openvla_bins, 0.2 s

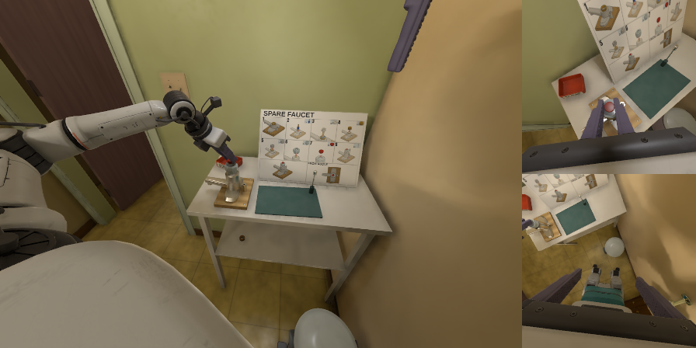R 185 -84 128, 0 80 60, 79 37 -49, 128. L -113 -60 643, 32 39 86, 81 36 -47, 22. Base. Head 38 37. Camera 515, 0 -80 -60

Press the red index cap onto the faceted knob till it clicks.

128 128 128 128 128 128 255 128 132 132 128 128 128 21 128 128 128 128 128
